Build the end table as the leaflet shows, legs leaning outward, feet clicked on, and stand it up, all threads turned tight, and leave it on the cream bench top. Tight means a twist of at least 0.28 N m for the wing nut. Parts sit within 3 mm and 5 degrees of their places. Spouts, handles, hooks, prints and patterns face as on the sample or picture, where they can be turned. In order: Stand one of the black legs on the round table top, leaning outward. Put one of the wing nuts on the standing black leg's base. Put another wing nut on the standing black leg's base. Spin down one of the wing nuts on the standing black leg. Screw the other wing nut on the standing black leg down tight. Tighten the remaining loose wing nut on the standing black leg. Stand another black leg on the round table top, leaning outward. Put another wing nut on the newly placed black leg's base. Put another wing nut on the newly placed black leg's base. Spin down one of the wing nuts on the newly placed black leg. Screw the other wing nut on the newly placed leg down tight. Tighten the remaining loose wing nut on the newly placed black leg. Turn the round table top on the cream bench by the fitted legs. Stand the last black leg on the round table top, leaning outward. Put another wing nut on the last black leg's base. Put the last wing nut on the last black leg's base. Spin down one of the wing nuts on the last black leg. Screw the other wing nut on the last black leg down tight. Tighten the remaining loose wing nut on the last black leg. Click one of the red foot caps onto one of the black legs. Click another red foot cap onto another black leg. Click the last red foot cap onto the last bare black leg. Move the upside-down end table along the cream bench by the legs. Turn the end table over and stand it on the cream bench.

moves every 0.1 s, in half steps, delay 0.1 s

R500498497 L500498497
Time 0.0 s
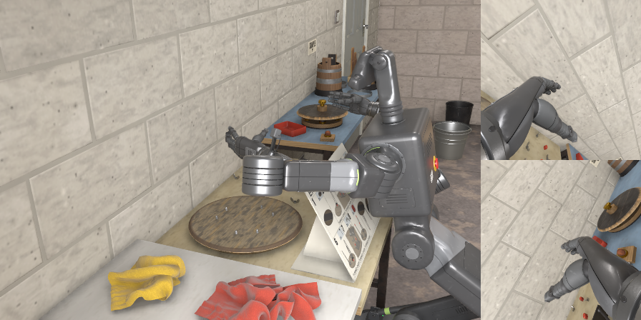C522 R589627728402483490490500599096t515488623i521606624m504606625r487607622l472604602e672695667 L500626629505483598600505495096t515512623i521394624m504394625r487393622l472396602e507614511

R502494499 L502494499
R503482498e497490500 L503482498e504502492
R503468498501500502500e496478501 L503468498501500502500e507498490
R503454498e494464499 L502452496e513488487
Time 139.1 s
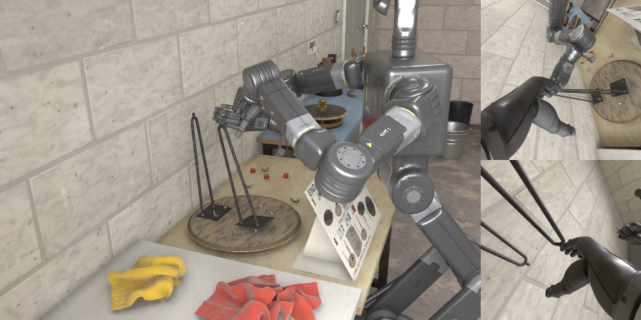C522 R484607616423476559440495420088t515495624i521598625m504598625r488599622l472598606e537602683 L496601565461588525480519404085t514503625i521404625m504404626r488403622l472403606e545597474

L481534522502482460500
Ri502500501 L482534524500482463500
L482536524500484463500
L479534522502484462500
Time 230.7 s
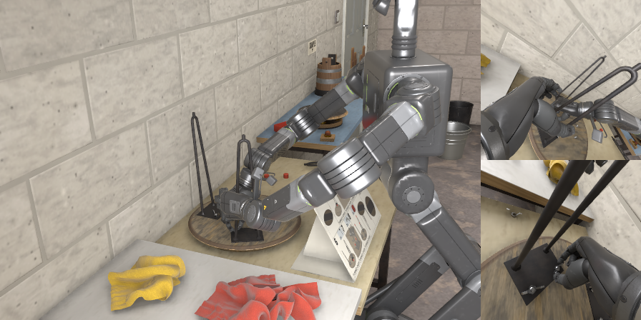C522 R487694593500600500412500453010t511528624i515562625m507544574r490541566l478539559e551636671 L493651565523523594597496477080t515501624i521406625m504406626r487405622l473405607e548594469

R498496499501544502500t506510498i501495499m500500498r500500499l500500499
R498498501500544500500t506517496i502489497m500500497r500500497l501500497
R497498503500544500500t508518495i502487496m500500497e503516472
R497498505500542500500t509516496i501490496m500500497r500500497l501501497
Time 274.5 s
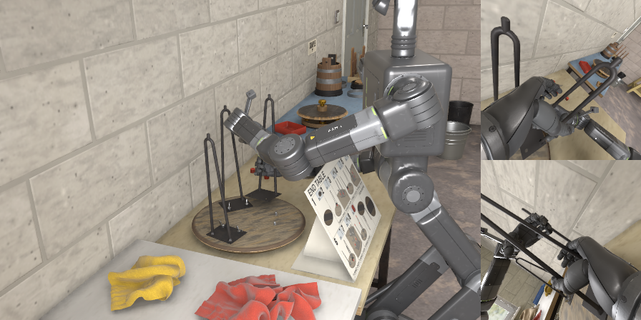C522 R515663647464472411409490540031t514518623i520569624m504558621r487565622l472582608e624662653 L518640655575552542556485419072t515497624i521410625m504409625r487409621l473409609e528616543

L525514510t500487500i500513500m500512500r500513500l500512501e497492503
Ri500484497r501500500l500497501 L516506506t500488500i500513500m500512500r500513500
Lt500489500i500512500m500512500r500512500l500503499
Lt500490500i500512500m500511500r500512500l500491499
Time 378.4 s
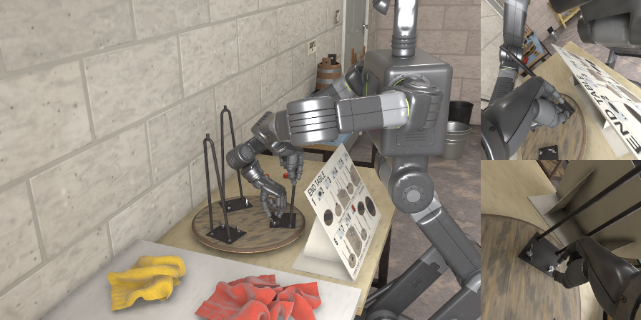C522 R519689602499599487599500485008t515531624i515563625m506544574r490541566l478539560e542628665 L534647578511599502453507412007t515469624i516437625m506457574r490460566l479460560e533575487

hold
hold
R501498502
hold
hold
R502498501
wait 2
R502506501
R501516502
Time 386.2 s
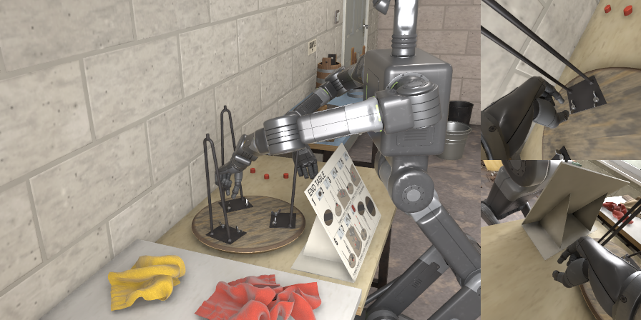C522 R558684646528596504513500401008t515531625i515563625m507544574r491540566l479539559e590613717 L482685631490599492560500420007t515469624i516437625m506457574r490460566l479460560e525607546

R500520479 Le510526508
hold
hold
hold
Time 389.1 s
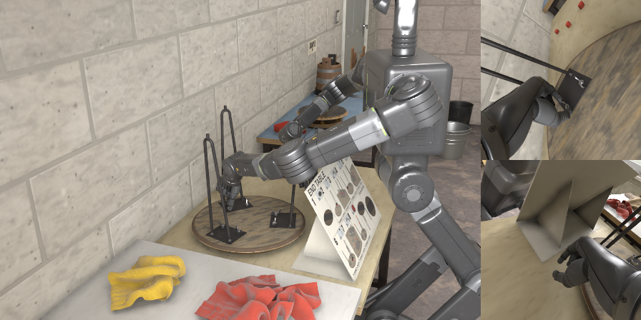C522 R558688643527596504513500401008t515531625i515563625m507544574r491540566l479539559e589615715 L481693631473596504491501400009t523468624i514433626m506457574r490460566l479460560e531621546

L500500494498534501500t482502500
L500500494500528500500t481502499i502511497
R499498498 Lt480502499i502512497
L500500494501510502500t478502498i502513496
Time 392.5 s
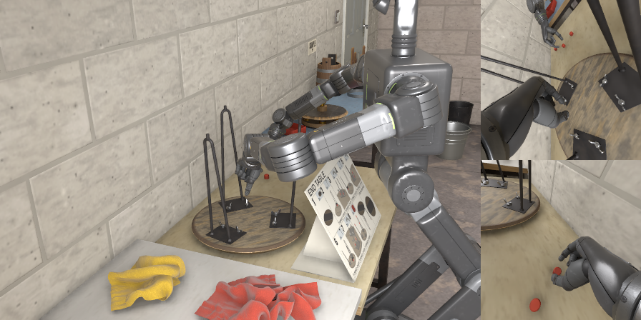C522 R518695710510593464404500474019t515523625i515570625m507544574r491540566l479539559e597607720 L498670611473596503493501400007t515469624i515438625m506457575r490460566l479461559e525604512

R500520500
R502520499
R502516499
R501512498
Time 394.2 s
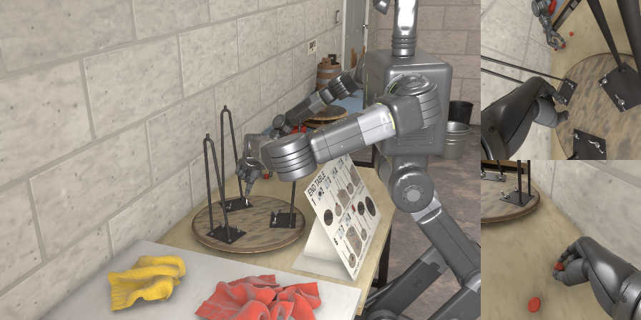C522 R518700711510593464404500474007t515532625i515564626m507544574r491540566l479539559e595612718 L498670611473596503493501400007t515469624i515438625m506457575r490460566l479461559e525604512

Rt502522491i504479492m500500497l501500497
Rt502523491i504477491m500500497r500500497
Rt502519493i502480493m500500497r500500497l501501497
Rt502512497i500487496m500500497
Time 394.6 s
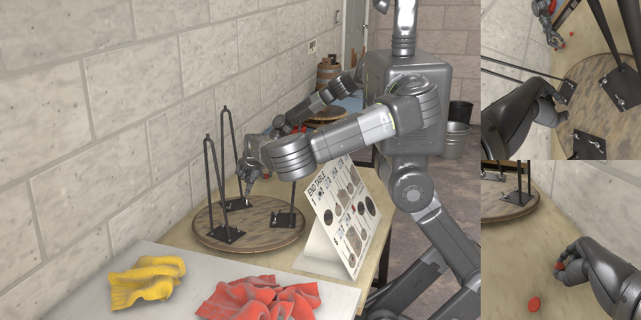C522 R518701711510593464404500474004t515534624i518563625m507544570r491540562l479539556e595612718 L498670611473596503493501400007t515469624i515438625m506457575r490460566l479461559e525604512

Rt502510497i500489497m500500497r499500497l500500498
Rt502510497m500500497l500500498
R499494498m500500497r500501497l500500498
R499472496m500500497l500501498
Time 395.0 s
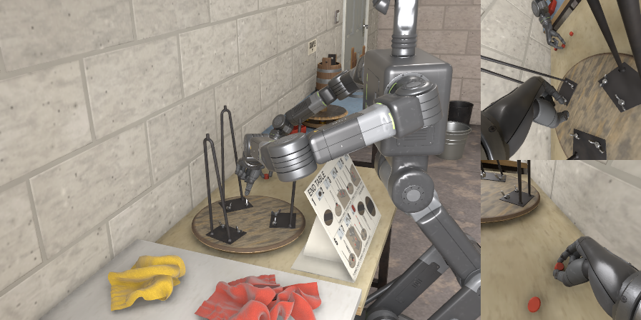C522 R518701711510593464404500474006t515533624i516564626m507544566r490540559l479540553e595612718 L498670611473596503493501400007t515469624i515438625m506457575r490460566l479461559e525604512

R496446493
R489418484500498500500m500501498r499501499l500501499
R482404472500494500500
R475392461500492500500
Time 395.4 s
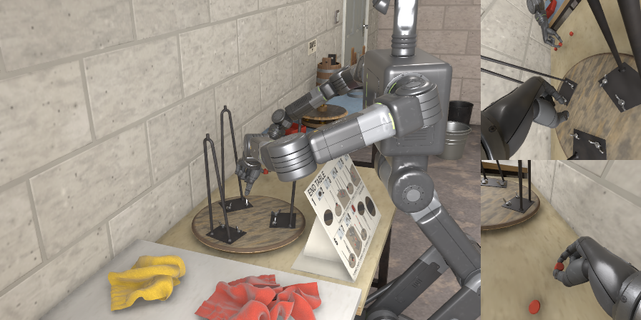C522 R516690709510593464404500473006t515533624i516563626m507545563r490541557l479541551e597603721 L498670611473596503493501400007t515469624i515438625m506457575r490460566l479461559e525604512

R469388455500492500500r500501499l500501499
R466386453500492500500
R466388451500490500500r500502499
R466390451500490500500
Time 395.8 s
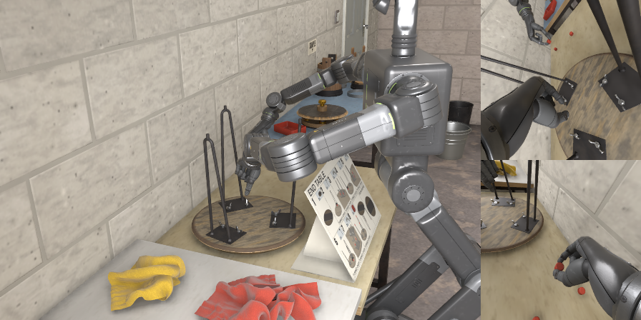C522 R510669701512593465405500468006t515533624i516563626m507545563r490542556l478542551e598595723 L498670611473596503493501400007t515469624i515438625m506457575r490460566l479461559e525604512

R463390450498490501500
R463392448498492501500
R462392446500490500500e464498495
R462392444500490500500
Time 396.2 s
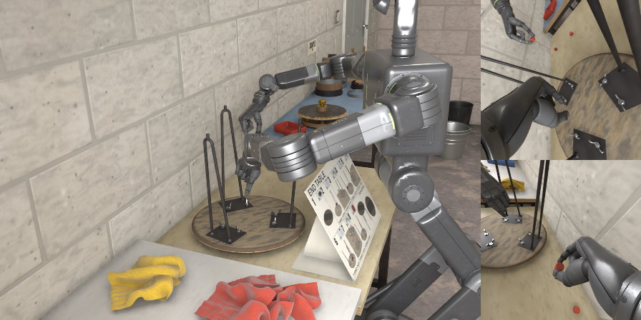C522 R502647690515593466408500461006t515533624i516563626m507545563r490543556l478542550e594594723 L498670611473596503493501400007t515469624i515438625m506457575r490460566l479461559e525604512

R459392443500490500500
R459396441500490500500
R456398439500488500500
R456400437498488501500
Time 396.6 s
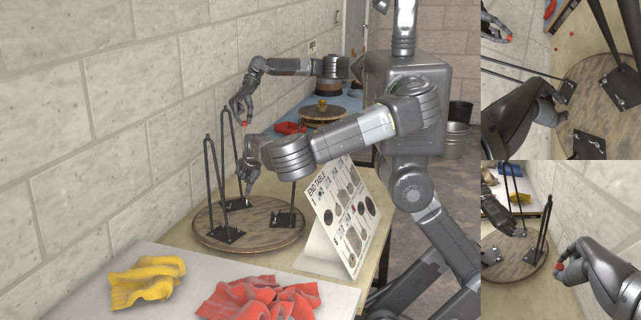C522 R495629681517593467410500456006t515533624i516563626m507545563r490543556l478542550e582596720 L498670611473596503493501400007t515469624i515438625m506457575r490460566l479461559e525604512

R455402434498488501500
R454406432500488500500
R452410432500488500500
R455420434500488500500
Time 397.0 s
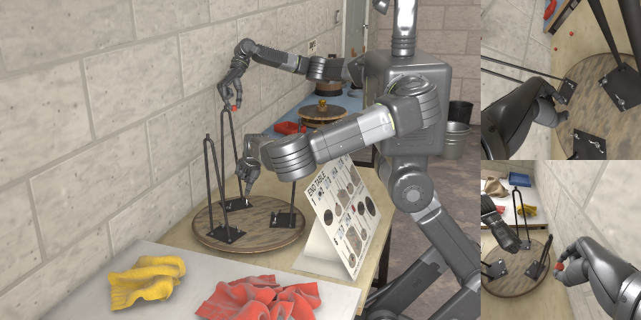C522 R486611669520593468414500448006t515533624i516563626m507545563r490543556l478542550e565594712 L498670611473596503493501400007t515469624i515438625m506457575r490460566l479461559e525604512

R461436442500490500500
R474468457501492502500
R482496472501494502500
hold
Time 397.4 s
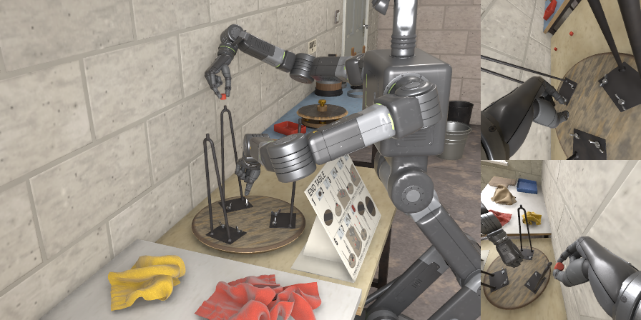C522 R479602659521593469418500443006t515533624i516563626m507545563r490543556l478542550e554592706 L498670611473596503493501400007t515469624i515438625m506457575r490460566l479461559e525604512

R498504494
hold
hold
R503498497
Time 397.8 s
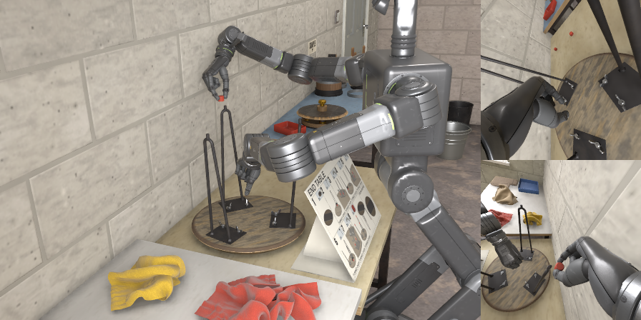C522 R478603658522593470418500442006t515533624i516563626m507545563r490543556l478542550e554592705 L498670611473596503493501400007t515469624i515438625m506457575r490460566l479461559e525604512

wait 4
R503496497
Re503492503
hold
hold
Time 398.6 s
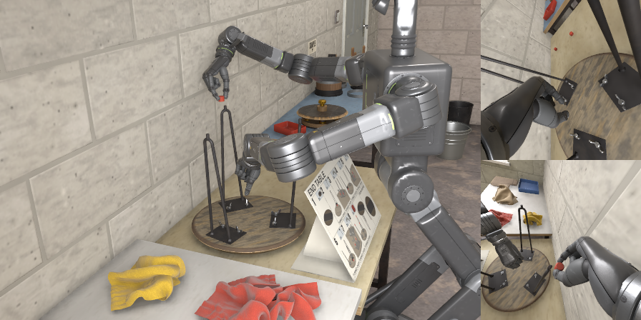C522 R479603658521593469418500442006t515533624i516563626m507545563r490543556l478542550e555591706 L498670611473596503493501400007t515469624i515438625m506457575r490460566l479461559e525604512

hold
R506498492
R511498487
R516498481
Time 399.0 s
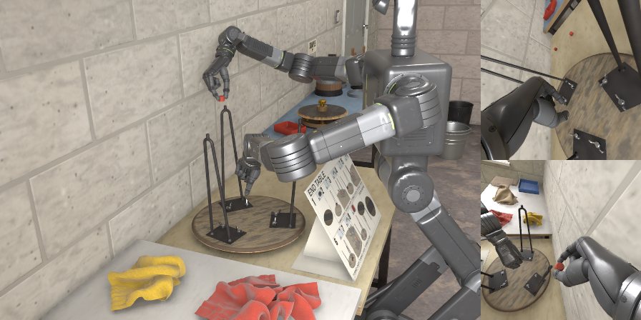C522 R480603657521593469418500442006t515533624i516563626m507545563r490543556l478542550e555591706 L498670611473596503493501400007t515469624i515438625m506457575r490460566l479461559e525604512

R515498479
R513502480t502510497
R512504484
R508508490
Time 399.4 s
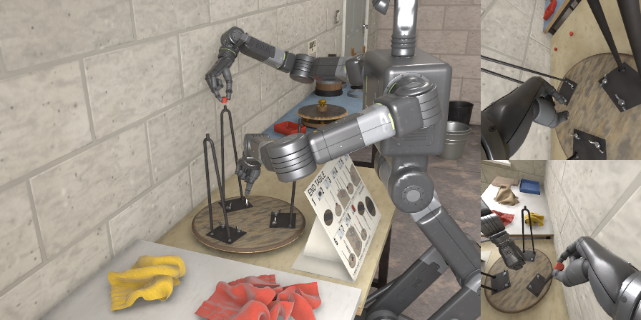C522 R482604654521593470418500442007t516533625i516563625m507545563r490543556l478542550e556592707 L498670611473596503493501400007t515469624i515438625m506457575r490460566l479461559e525604512

R505506495
R503504495
R503500497
hold
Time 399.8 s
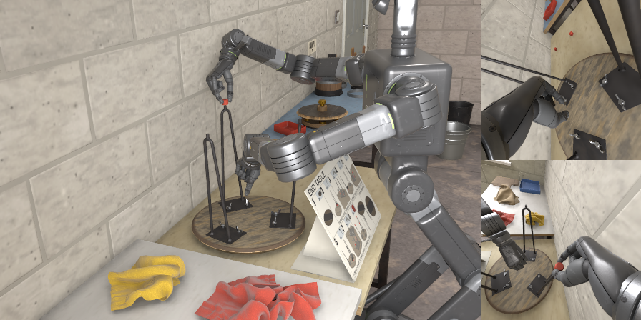C522 R482605654521593469418500442007t516533625i516563625m507545563r490543556l478542550e556593707 L498670611473596503493501400007t515469624i515438625m506457575r490460566l479461559e525604512

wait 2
R501498498
R501502498
R501504498
R503506497
R503508497
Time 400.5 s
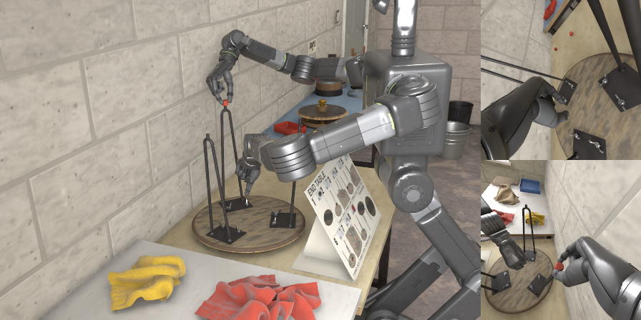C522 R482606654522593469418500442007t516533625i516563625m507545563r490543556l478542550e557593707 L498670611473596503493501400007t515469624i515438625m506457575r490460566l479461559e525604512

R503508497
R502508499
R502508499
R501508498
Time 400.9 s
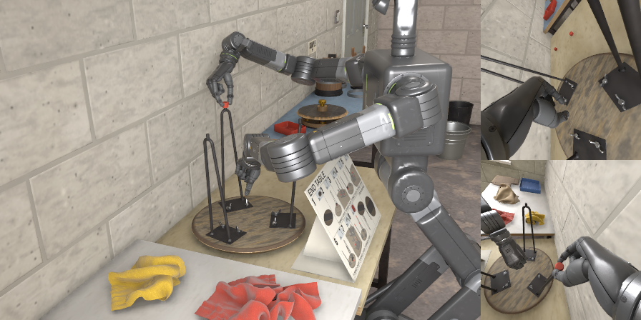C522 R482608654521593469418500442006t516533624i516563626m507545563r490543556l478542550e557594707 L498670611473596503493501400007t515469624i515438625m506457575r490460566l479461559e525604512

R503508497
Rt501513496i502487496
Rt500515495i502484495
R501498498t501517495i503482494
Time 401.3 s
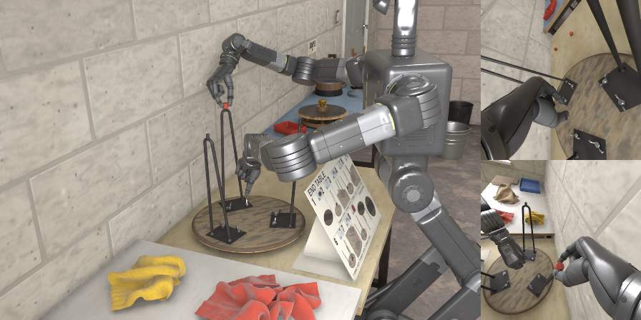C522 R482608653521593469418499442006t517533624i515563625m507545563r490543556l478542550e557595707 L498670611473596503493501400007t515469624i515438625m506457575r490460566l479461559e525604512

Rt501518494i503481493
hold
hold
hold
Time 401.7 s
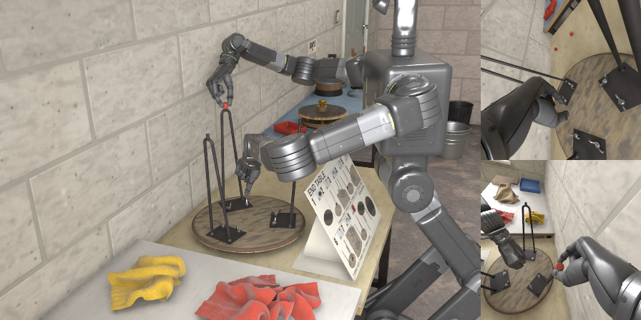C522 R482608653521593469418500442006t517533624i516562625m507545563r490543556l478542550e557594707 L498670611473596503493501400007t515469624i515438625m506457575r490460566l479461559e525604512

hold
R504500499t501523491i503477491l500500501
R504504499t503535483i506466483m500500501r500500501
R504506499t504540479i508462478
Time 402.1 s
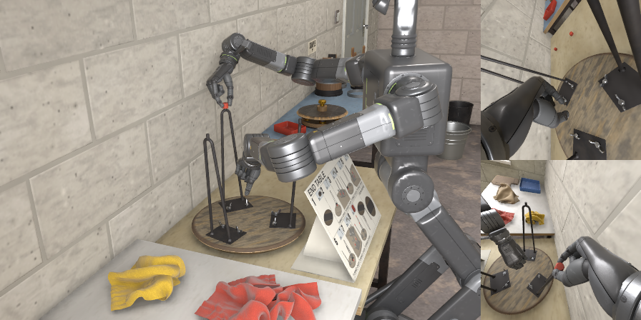C522 R482608653521593469418500442005t517534624i515562625m507545563r490543556l478542551e557595707 L498670611473596503493501400007t515469624i515438625m506457575r490460566l479461559e525604512

R502510499i508461478
R502512499r500500499
R501514498i508461477m500500499
R501514498
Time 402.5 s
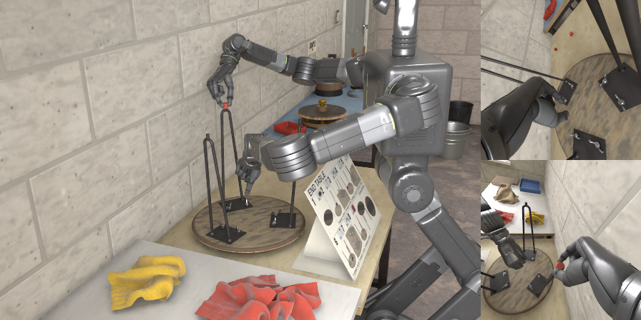C522 R482608653521593469418499442004t517535624i516562625m507545563r490543556l478542551e557595707 L498670611473596503493501400007t515469624i515438625m506457575r490460566l479461559e525604512

hold
R502514499
hold
hold
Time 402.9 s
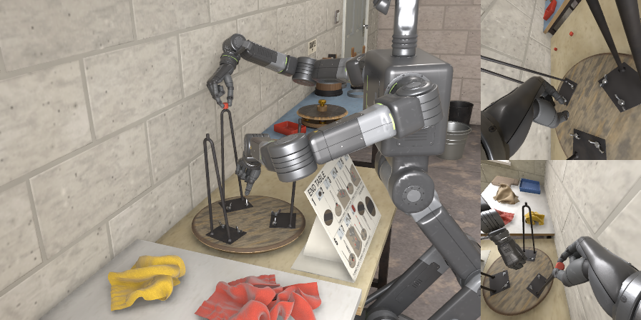C522 R482609653521593469418499442004t517535624i516562625m507545562r490543556l478542551e558595707 L498670611473596503493501400007t515469624i515438625m506457575r490460566l479461559e525604512

R502516499
hold
R502520499
R502522499
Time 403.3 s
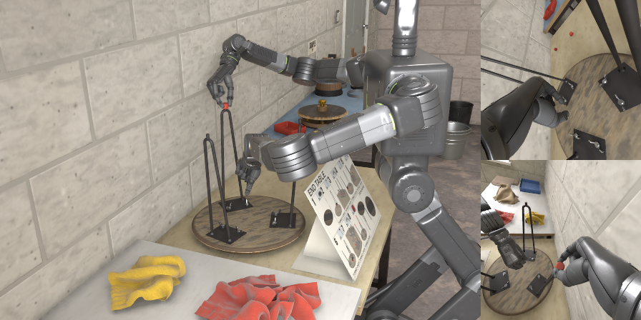C522 R482609653521593469418499442004t518535624i516562625m507545562r490543556l478542551e558595707 L498670611473596503493501400007t515469624i515438625m506457575r490460566l479461559e525604512

R502524499
R502526499t503539478i508462479l501500499
R502526499
hold
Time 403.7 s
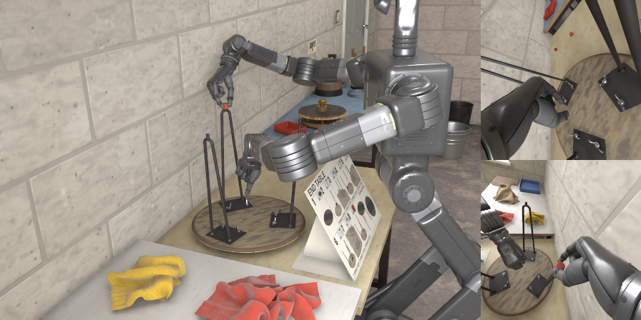C522 R482609653520593469418498442003t519536623i515562625m507545562r490543556l478542551e558595707 L498670611473596503493501400007t515469624i515438625m506457575r490460566l479461559e525604512

hold
hold
R499516498
R499510498
R499504498
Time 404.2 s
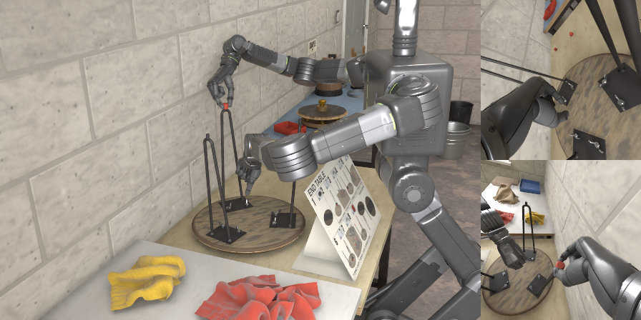C522 R482609653521593469418499442003t519536623i515563625m507545562r490543556l478542550e558595707 L498670611473596503493501400007t515469624i515438625m506457575r490460566l479461559e525604512

R499500498
R501496498
R502494499
hold
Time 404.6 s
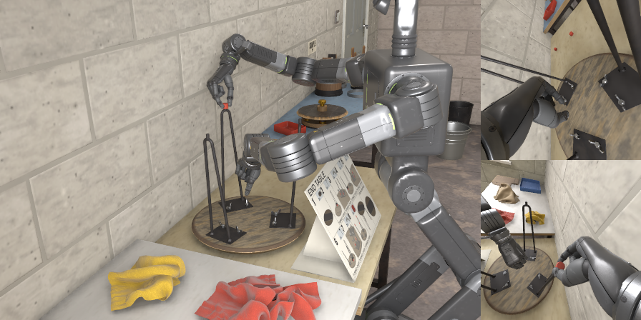C522 R482609653521593469419500442003t518536623i515563625m507545562r490543556l478542550e557595707 L498670611473596503493501400007t515469624i515438625m506457575r490460566l479461559e525604512

hold
R499492498
R499490498
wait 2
R501498498
hold
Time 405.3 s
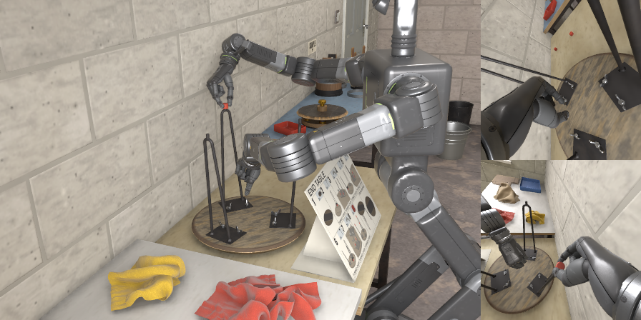C522 R482609653522593470418500442003t518536623i515563625m507545562r490543556l478542550e557595707 L498670611473596503493501400007t515469624i515438625m506457575r490460566l479461559e525604512

hold
R501496498
Rt502525490i505475490
R500492500t500504499i500495499
R500490500t500499500i500501500
Rt500500499i500501500
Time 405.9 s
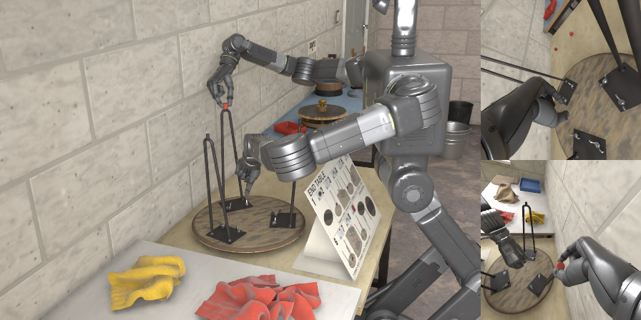C522 R482608653522593469418500442007t518533624i515564625m507545562r490543556l478542550e557595707 L498670611473596503493501400007t515469624i515438625m506457575r490460566l479461559e525604512

Rt500500499i500501499
Rt500499499i500502499
Rt499491500i500507500m500499503r500499502l500499502
Rt498489500i500509500m500499506r500499504l500499503
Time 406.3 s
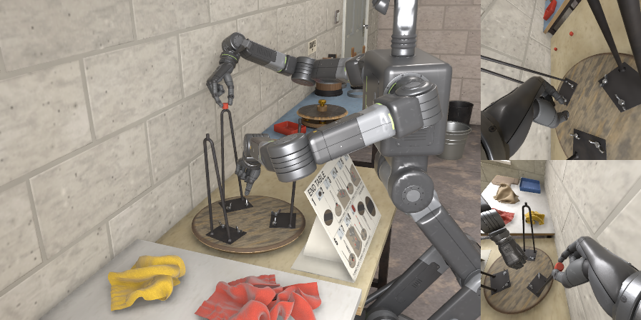C522 R482608654521593469418500442012t517530624i515568625m507544563r490543556l478542551e557595707 L498670611473596503493501400007t515469624i515438625m506457575r490460566l479461559e525604512

Rt498492501i500505501m499500507r500497505l501498506
Ri500499500m499500506r500499506l500499504
Rt499500500m500500505l500500502
Rm500500502r500501503l500500502
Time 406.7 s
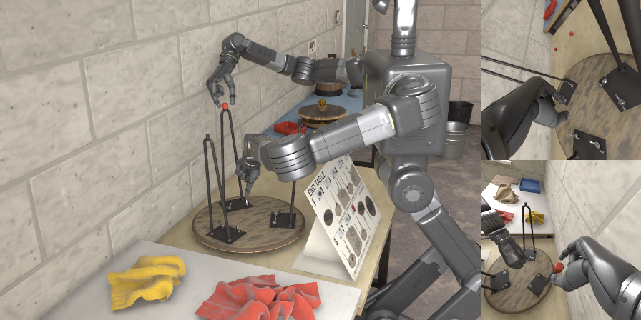C522 R482608654521593469418500442021t516522624i515572625m506544571r490540563l478540556e557595707 L498670611473596503493501400007t515469624i515438625m506457575r490460566l479461559e525604512

Ri500499500m500500502r500500502
Rm500500502l500500502
R504492499r500499501
R504480499500502500500
R512472507500508500500r500500501l501499501
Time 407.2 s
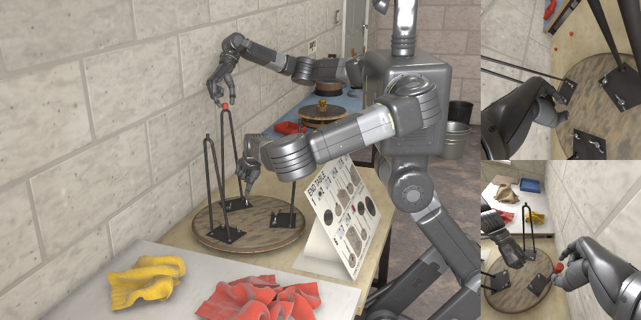C522 R482607654522593469418500442020t515523624i515571625m506544574r490540565l478540558e557594707 L498670611473596503493501400007t515469624i515438625m506457575r490460566l479461559e525604512

R529476523502518499500
R549490543502530499500
R566512561500542500500
R575534571500548500500
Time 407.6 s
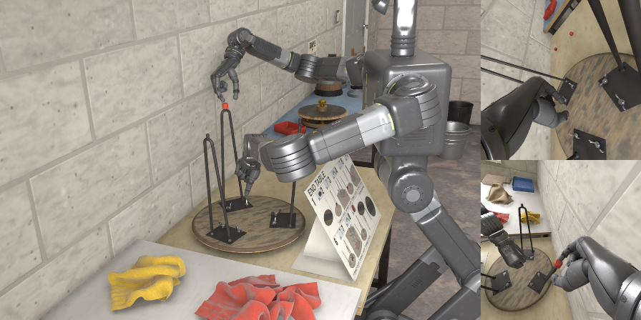C522 R489605661516593467409500458020t515523624i515571625m506544574r490540566l479539559e569593715 L498670611473596503493501400007t515469624i515438625m506457575r490460566l479461559e525604512

R576552573500550500500
R572560567500548500500
R567566563500546500500
R566570561500546500500
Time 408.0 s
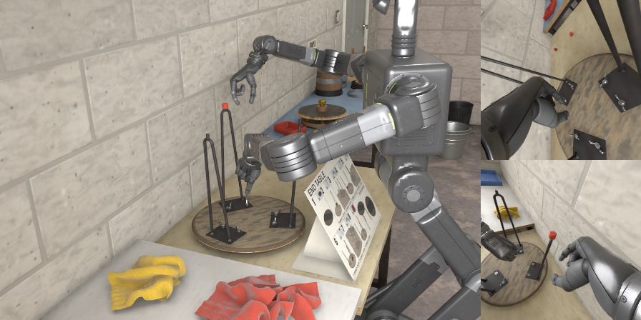C522 R501614673505593463401500485020t515523624i515571625m506544574r490540566l479539559e596586724 L498670611473596503493501400007t515469624i515438625m506457575r490460566l479461559e525604512

R564574559499544498500
R564576559500542500500
R561578558500542500500e576438490
R559580556500542500500
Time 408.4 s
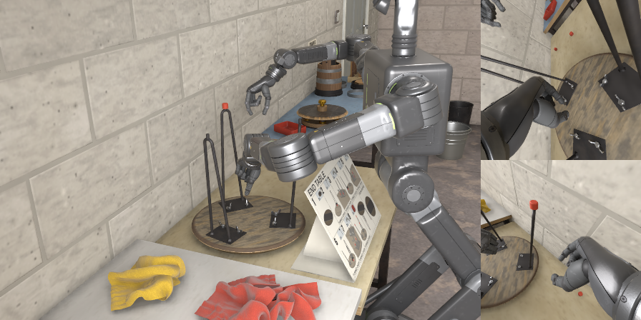C522 R514631686494593463402500517020t515523624i515571625m506544574r490540566l479539559e615572723 L498670611473596503493501400007t515469624i515438625m506457575r490460566l479461559e525604512

R558580554500540500500
R558584554502540499500
R558584553502538499500
R556584551500538500500
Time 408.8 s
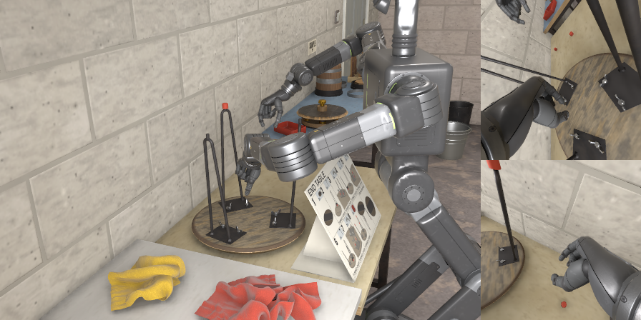C522 R525647697485593466409500542020t515523624i515571625m506544574r490540566l479539559e622567721 L498670611473596503493501400007t515469624i515438625m506457575r490460566l479461559e525604512

R554584552500538500500
R551588550500538500500
R548592547502534499500
R542598538502530499500
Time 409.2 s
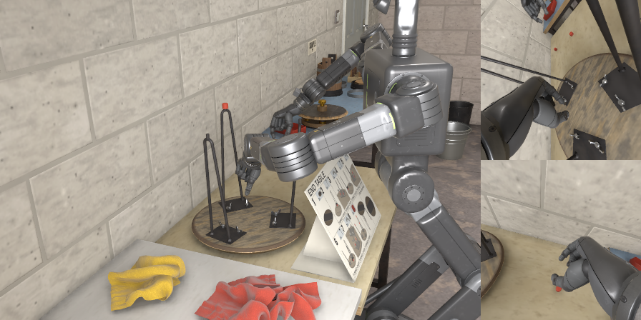C522 R534664707477593470422501563020t515523624i515571625m506544574r490540566l479539559e626573721 L498670611473596503493501400007t515469624i515438625m506457575r490460566l479461559e525604512

R530604527502520499500
R516604512500512500500
R507596504
R502578499
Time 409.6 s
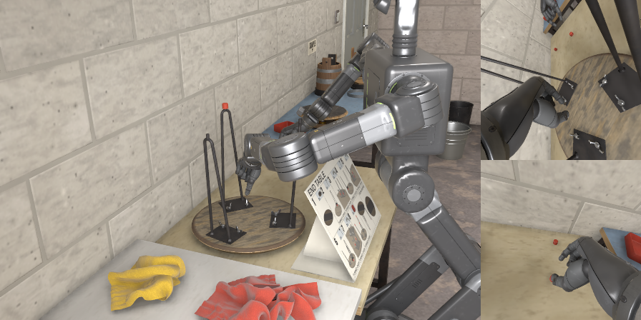C522 R538681711474593473428500570020t515523624i515571625m506544574r490540566l479539559e618582723 L498670611473596503493501400007t515469624i515438625m506457575r490460566l479461559e525604512

R502560499
R499540498
R501520498
hold
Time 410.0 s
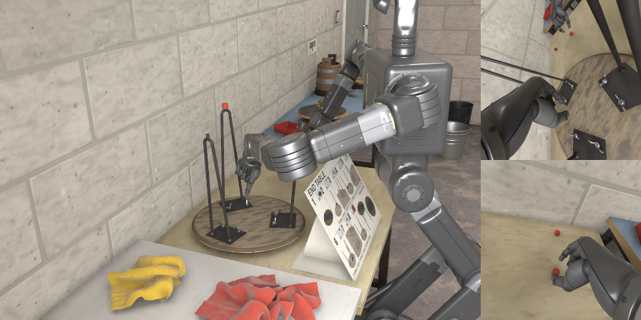C522 R538692711474593473428501570020t515523624i515571625m506544574r490540566l479539559e610585724 L498670611473596503493501400007t515469624i515438625m506457575r490460566l479461559e525604512

hold
hold
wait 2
R498498499
hold
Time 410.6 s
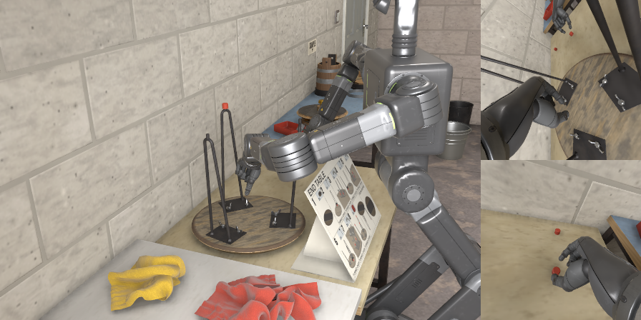C522 R538693711474593473429500570020t515523624i515571625m506544574r490540566l479539559e609585724 L498670611473596503493501400007t515469624i515438625m506457575r490460566l479461559e525604512

hold
hold
R500504500
R502512499
R501520498
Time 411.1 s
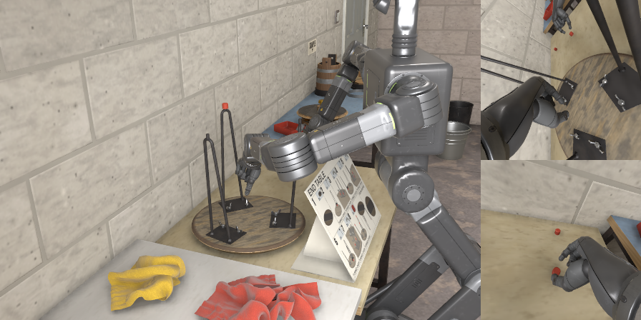C522 R538694711474593473429500570020t515523624i515571625m506544574r490540566l479539559e608585724 L498670611473596503493501400007t515469624i515438625m506457575r490460566l479461559e525604512

R501522498
R501520498
R502516499e487510497
R501512498e493510498
